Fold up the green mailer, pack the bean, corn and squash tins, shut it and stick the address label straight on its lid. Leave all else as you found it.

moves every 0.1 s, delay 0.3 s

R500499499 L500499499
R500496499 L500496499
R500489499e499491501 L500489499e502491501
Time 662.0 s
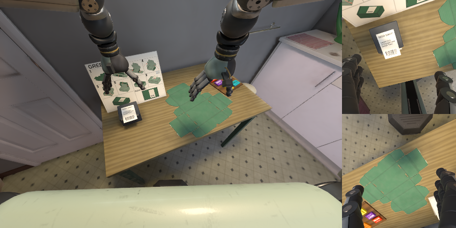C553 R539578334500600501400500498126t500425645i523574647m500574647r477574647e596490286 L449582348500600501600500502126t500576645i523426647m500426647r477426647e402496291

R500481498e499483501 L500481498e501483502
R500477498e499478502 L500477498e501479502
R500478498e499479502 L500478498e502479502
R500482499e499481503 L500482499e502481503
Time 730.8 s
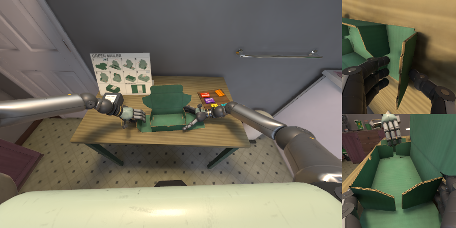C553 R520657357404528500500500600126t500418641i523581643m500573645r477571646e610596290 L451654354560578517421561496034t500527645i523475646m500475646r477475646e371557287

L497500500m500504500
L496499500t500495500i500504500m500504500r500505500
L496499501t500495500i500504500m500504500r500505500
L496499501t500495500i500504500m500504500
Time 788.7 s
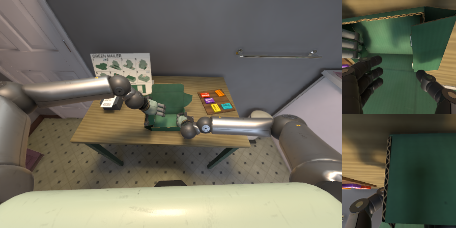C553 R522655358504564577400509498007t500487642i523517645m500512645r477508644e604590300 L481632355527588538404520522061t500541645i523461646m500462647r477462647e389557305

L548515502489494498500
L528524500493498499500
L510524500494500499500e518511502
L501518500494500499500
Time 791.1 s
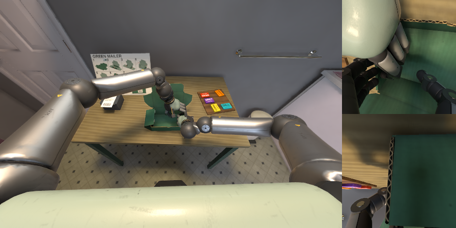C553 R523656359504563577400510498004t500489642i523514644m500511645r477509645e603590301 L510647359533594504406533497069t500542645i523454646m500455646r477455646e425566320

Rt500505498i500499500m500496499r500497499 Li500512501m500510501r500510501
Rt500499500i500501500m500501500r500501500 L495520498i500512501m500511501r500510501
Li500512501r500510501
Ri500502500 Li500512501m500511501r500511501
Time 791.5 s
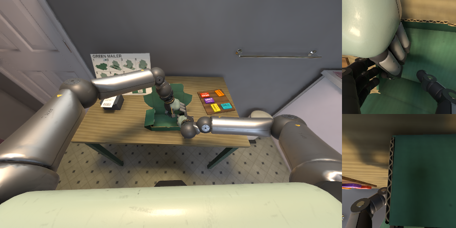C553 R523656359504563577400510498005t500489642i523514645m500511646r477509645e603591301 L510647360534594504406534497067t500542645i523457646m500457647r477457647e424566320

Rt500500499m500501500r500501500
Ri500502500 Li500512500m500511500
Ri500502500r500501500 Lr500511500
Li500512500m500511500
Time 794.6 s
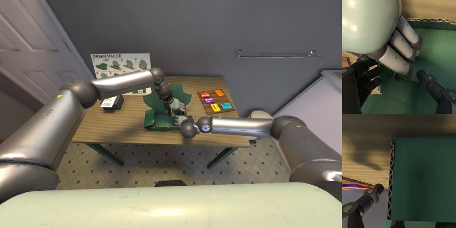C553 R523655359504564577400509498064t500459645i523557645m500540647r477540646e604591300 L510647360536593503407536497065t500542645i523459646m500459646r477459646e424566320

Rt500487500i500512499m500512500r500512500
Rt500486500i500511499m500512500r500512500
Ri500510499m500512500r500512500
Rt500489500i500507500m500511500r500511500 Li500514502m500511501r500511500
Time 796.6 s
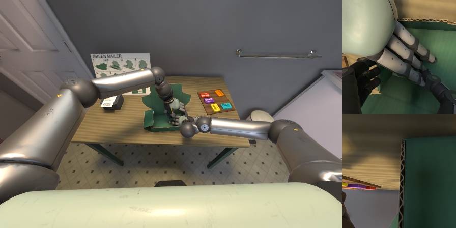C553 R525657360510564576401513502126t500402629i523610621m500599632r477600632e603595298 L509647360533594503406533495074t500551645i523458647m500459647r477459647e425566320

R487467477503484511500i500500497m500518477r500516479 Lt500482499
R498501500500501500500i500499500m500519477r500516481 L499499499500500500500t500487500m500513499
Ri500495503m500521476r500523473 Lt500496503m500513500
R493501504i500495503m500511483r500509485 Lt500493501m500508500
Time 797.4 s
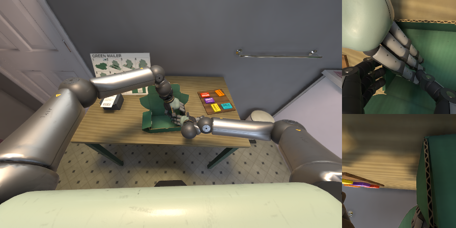C553 R528655358512563577401514504126t500401629i523599632m500603628r477600632e604594297 L509645358532595503406532492053t500540646i523468647m500468647r477469646e424565319

Ri500503496m500508485r500507486 Li500499499m500496500r500496500
Ri500506495m500508485r500507486 Lt500493499i500498499m500495500r500495500
R495497497500497502500i500508493m500508485r500507486 Lt500494499i500498500m500495500r500495500
Ri500510492m500508485r500507486 Lt500495499i500498500m500495500r500494500
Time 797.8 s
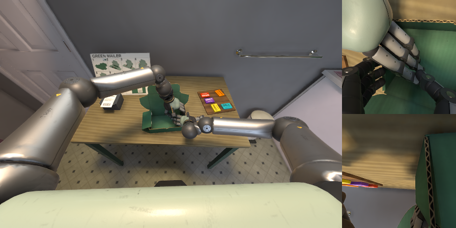C553 R528655358510563577401514502126t500401629i523593634m500603629r477599632e605591298 L509646358532595503405532492054t500539646i523467647m500467647r477467646e425565319

Ri500511492m500508485r500507486 Li500497500m500495500
Ri500512491m500508485r500507486 Lt500496499i500496500r500495500
Ri500511491m500508485r500507486 Lt500496500r500498500
R497496497499496505500i500509492m500508485r500507486 L502503500t500497500i500496500
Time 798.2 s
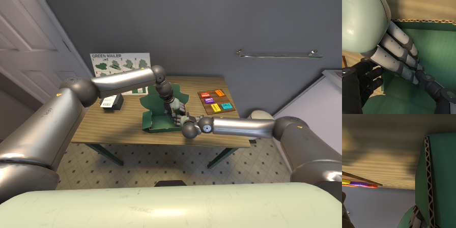C553 R528655358510563577401514501126t500401629i523594633m500603629r477599632e605591298 L509646358531595502405531492060t500539645i523464646m500462646r477461646e425565319

R501494497498492510500m500508485r500507486
R504489494496487517500i500509492m500508485r500507486 L501505501t500498500i500499500
R503483488493482524500m500509484r500507486 L500507502t500500501i500500501
R501475477493480528500m500511483r500511482 L497509503t500507502
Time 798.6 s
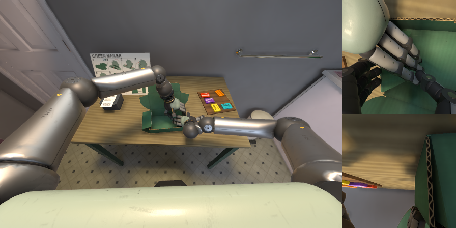C553 R528656358507564576401512500126t500401629i523598631m500603629r477600632e606591297 L509646358531595502405531493062t500539644i523460646m500459646r477459646e425565319

R501467465494479528500m500515480r500515479 L495512505t500516504
R502464456495478528500i500501498m500519477r500522474 L492516507t500525507i500505500
R516477461494482523500i500498501m500501497r500501495 Lt500513502i500506500r500501500
R516484471492487521500m500495504r500494504 L497510500t500506501m500503501r500501501
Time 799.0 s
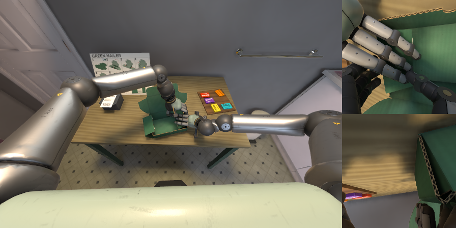C553 R530652354479568570402487484126t500401629i523600630m500599632r477595636e618576293 L509646357530595503405530492051t500528642i523456647m500459646r477459646e425564318

R515488482489491519500m500495504r500492506 Lt500500499i500508501
R513491492483498516500m500497501r500496502 Li500509501m500504502
R513493497476505514500m500501498r500500498 Li500510500
R514494500471509512500m500502497r500501498 L496509499t500499500i500511500m500505501r500502500
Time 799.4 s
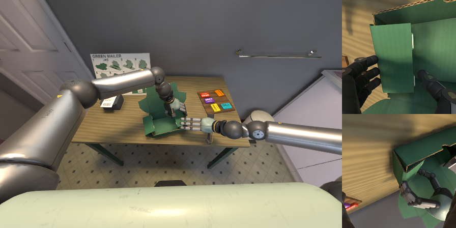C553 R535642340445562555417455468126t500401629i523597632m500602630r477600631e636566271 L510647359534594503406534493068t500544646i523455646m500457646r477459646e424566319

R513495501469510511500m500503496r500502496 Li500511500
R511497503469510511500r500502497 Li500512501m500506501
R507500504469510511500m500504496
R505502506469510511500m500504496 Li500513501m500506501
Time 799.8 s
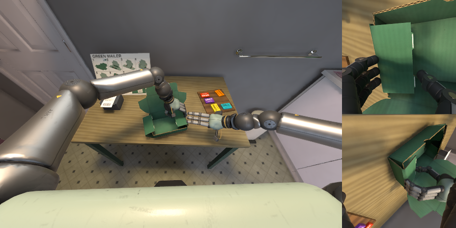C553 R542639338434567535429429501126t500401628i523597632m500597634r477596633e639560265 L510647359535594503406535494066t500542645i523456646m500458646r477460647e424566319

R503504509469510511500m500504496e491502521 Li500513500
R503506512470510511500m500504496 Li500513500
R502506515470510511500m500504496 Li500514500
R501508515469511511500m500504496
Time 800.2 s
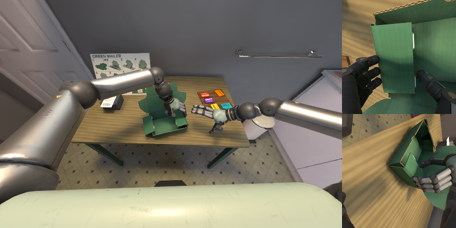C553 R544640340426566515446429545126t500401628i523597632m500596635r477598632e637561271 L510647359535594503407535494065t500542645i523457647m500459647r477460647e423566319

R499508515470511511500m500504496 Lm500506501
R496509515472510510500m500504496 Li500515499
R492510515474509510500m500504496 Lr500499500
R488512515475508509500m500504496 Lm500505500
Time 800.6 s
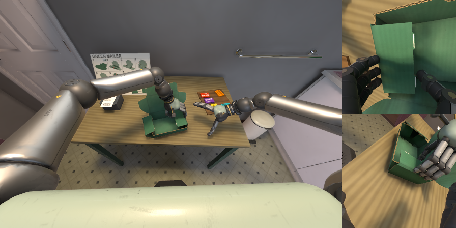C553 R545642345418557501465447577126t500401628i523597632m500596635r477598632e633564279 L510647359535594503407535494064t500542645i523458647m500459647r477461647e423566319

R485513516475508509500m500504496
R485512515475509509500m500504496 Li500514499
R487511512475509509500m500504496
R491507507483507507500m500504496 Li500514500m500503501
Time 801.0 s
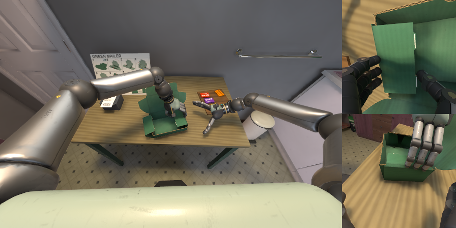C553 R541647352410542493482477596126t500401628i523597632m500596635r477598632e625573288 L510647359535594503407535494063t500542645i523459646m500461647r477460647e423566319

R495502503493503503500m500504496
Rm500504496 Lm500502501
R499499500m500504496
Rm500504496 Lm500501501
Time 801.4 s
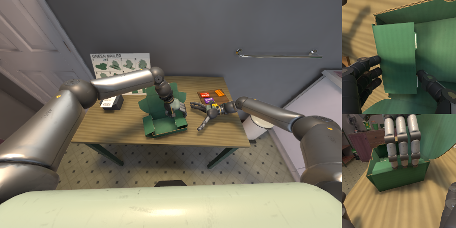C553 R537651356404529493494506600126t500401628i523597632m500595635r477598632e616583293 L510647359535594502407535494062t500542645i523460646m500462646r477460647e423566319

Rm500504496
Rm500504496 Lm500500501
R499500500m500504496
Rm500504496
R499500500m500504496 Lm500500501
Rm500504496
Rm500504496 Lm500499501
R498501501t500498498i500504498m500507493r500503498
R491504503502496501500t500496497i500505497m500510491r500505497
R484507504505491501500t500496496i500504497 L496509499
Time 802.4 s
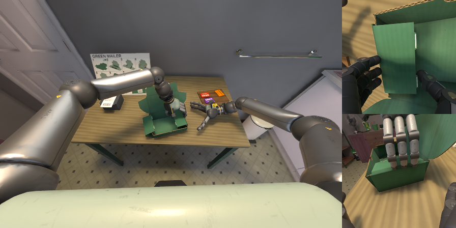C553 R536651357404529493494506600126t500401628i523597632m500594636r477598632e615583293 L510647359535594502407535494063t500542645i523460646m500461647r477460647e424566319

R478509504506489501500 L497508499
R476509502505491501500m500506493
R476506498503495500500 L497507499
R478504495 L498506499
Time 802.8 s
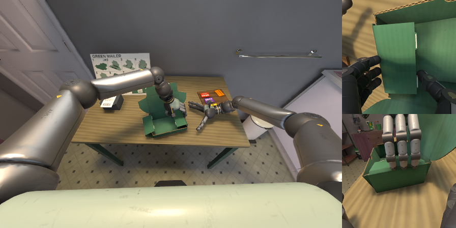C553 R532653358405528486486501599126t500398626i523602629m500599632r477602629e606583301 L510647359535594502406535494064t500542645i523460646m500460647r477460647e424566319

R478502494
R479503494 Li500513501
R482501495 Li500512501m500500499
R487500496
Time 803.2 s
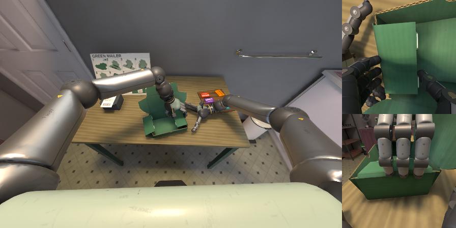C553 R524655357406528481479498598126t500397625i523601630m500601631r477603629e602585303 L511647358534594502406534493064t500542645i523460646m500460647r477460647e425566319

R491500497i500502499
hold
hold
Lt500498500i500511500
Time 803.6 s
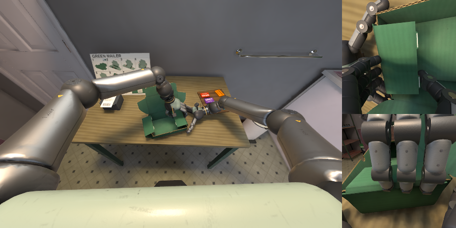C553 R516656355406528481480498598126t500397625i523601629m500601631r477603629e601588303 L511647358534594502406534493065t500543645i523461647m500460647r477460647e425566319

Rt500502502i500495504m500499499r500497502
Rt500506505i500490506m500495501r500493504
Rt500509508i500487508m500492503r500490506 Lt500497500
Rt500511510i500487509m500491504r500489507 L497506499i500510501
R497499498t500511509i500488508m500493503r500489507
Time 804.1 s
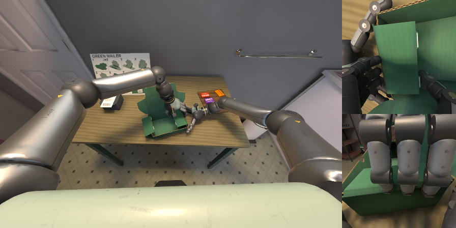C553 R516657355406528482480498598126t500399626i523602629m500598633r477600631e601588303 L511647359534594502406534493065t500543645i523461646m500460646r477460647e425566319

R497499497500500500500i500488508m500492505r500489507
Rt500498498m500490507r500490507 Lt500497499i500510500
R496499498501500499500m500489508r500490507
Ri500498501m500489507r500489506
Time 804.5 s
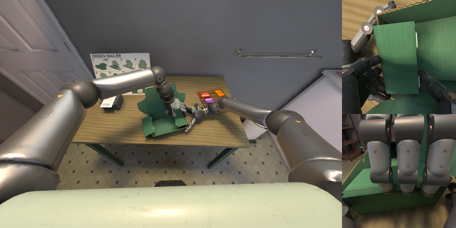C553 R516657355406528482481498598126t500407634i523592635m500589637r477587639e601588302 L511647359534594502406534493064t500542645i523460647m500460646r477460647e425566319

Rt500506504i500496502m500499500r500498500
R497499497500500500500t500518510i500491504m500496500r500495501e501498500 Lt500498500
Rt500529514i500485507m500491502r500491502
Rt500525512m500489504
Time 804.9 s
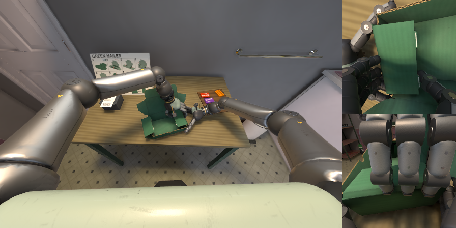C553 R516656355406528483481498598126t500404631i523589637m500580644r477577645e602588302 L511647358534594502406534493063t500541644i523460646m500460646r477460647e425566318

R496499499501501500500t500518509i500488506m500488505r500489504
Ri500492504m500487505r500487505
R496500499500501499500i500494504 Lt500498501
R495500498500501499500i500495503
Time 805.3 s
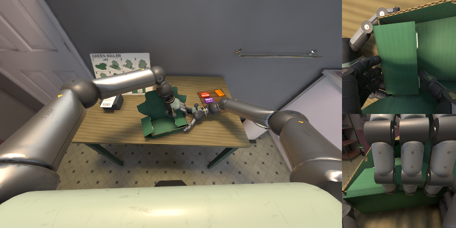C553 R516656355406528483482498598126t500418639i523581641m500578643r477575645e603587302 L510646359534594502406534493064t500542644i523460646m500460646r477460647e425566319

Li500509501
hold
R496500498500501500500 Lt500497500
hold
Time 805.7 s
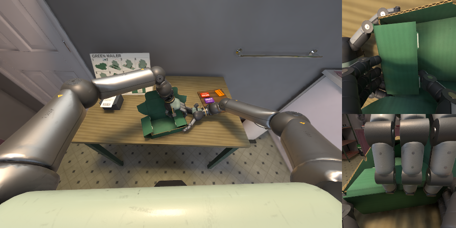C553 R516656355405528484483498599126t500417639i523581642m500577644r477575645e604587301 L510647359534594502406534493065t500543645i523461646m500460646r477460647e425566319

Rt500514506r500486504 Li500508501
R496500498500501499500 Lt500496499
hold
R496500498500501500500t500513506i500495502m500487505
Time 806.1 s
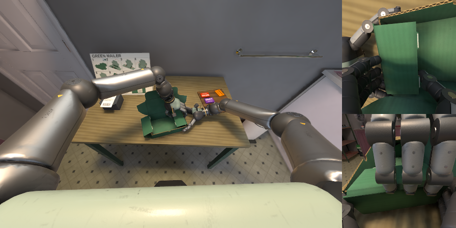C553 R516656355405528485484498599126t500417639i523581642m500577644r477575645e604588300 L510647359534594502406534493065t500543645i523461646m500460646r477460647e425566319

R496500498500502500500m500486505r500485505 Li500508502
Rt500514507r500484505
Li500507502
Rt500516507i500495502m500485505r500483505
